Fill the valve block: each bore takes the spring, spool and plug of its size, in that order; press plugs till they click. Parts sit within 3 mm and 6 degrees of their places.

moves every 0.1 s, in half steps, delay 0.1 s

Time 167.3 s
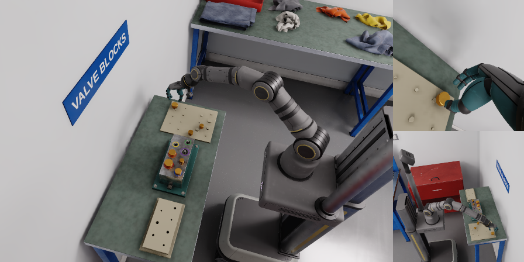C551 R493734486500600500408501539035t513516604i520563606m505563605e575658433

hold
R500504500
hold
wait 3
R499498498
hold
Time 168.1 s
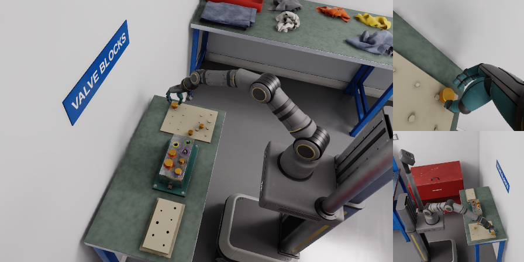C551 R493739487500600500408500539035t513516604i520563606m505563605e575661435

hold
hold
R502516499
R502530499t500503500i500496500m500497500
R500530500t500505500i500494500m500495500
R500518500i500494500m500495500
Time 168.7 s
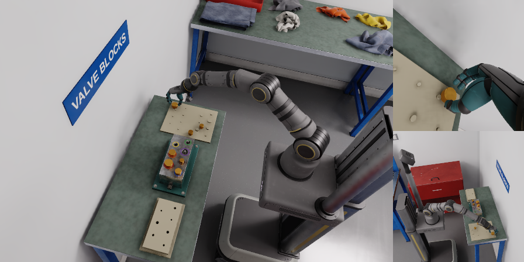C551 R493741487500600500408500539034t513516604i520563606m505562605e574661435

R500508500t500504500i500494500m500495500
R500504500t500499500i500494500m500499500
R500504500t500503499i499497499m500498499
R500504500t500509498i499496498m500496498
Rt501515497i499495498m500494498
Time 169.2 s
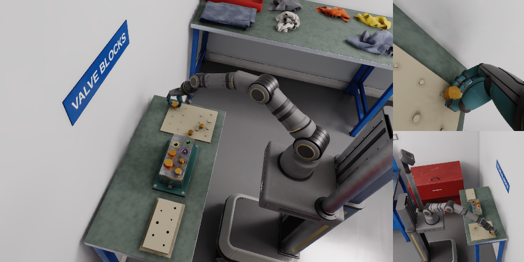C551 R493744487500600500408500539026t513518604i521556606m505558605e574663436

Rt501514497
R501498502i499494499
R500492500m500494498
R501474498
R502452491
R506438463
